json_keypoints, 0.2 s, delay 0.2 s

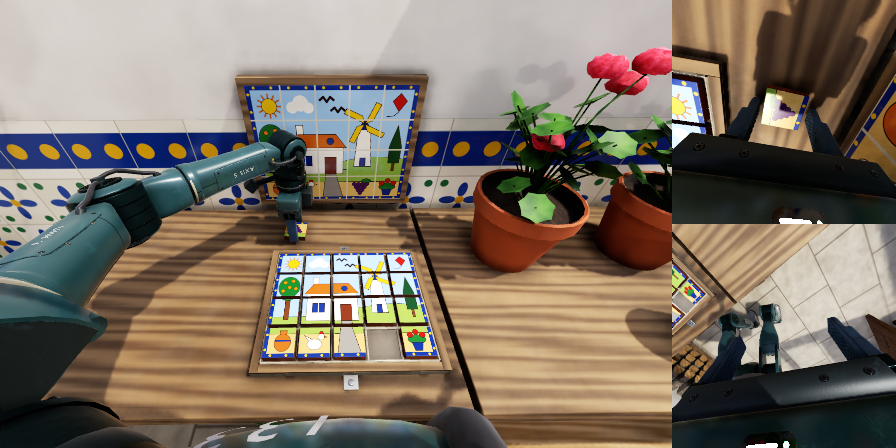R 303 -286 1081, 0 0 -100, 0 -100 0, 110. L 560 319 822, 0 1 -100, 94 33 0, 61. Base. Head 22 41. Camera 107 31 1295, 70 28 -66, 37 -93 0
{"right": {"points": [302.6, -285.9, 1201.3, 302.8, -220.8, 1081.3, 302.6, -350.8, 1081.2]}, "left": {"points": [560.1, 318.2, 941.7, 597.9, 332.5, 821.6, 521.4, 305.6, 821.7]}, "base": [0.0, 0.0, 0.000], "head": [0.381, 0.722]}

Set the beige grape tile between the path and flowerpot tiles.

{"right": {"points": [302.6, -285.9, 1201.2, 302.8, -220.9, 1081.3, 302.6, -350.9, 1081.2]}, "left": {"points": [560.1, 318.3, 940.6, 589.5, 329.6, 820.6, 529.9, 308.6, 820.7]}, "base": [0.1, 0.3, -0.001]}
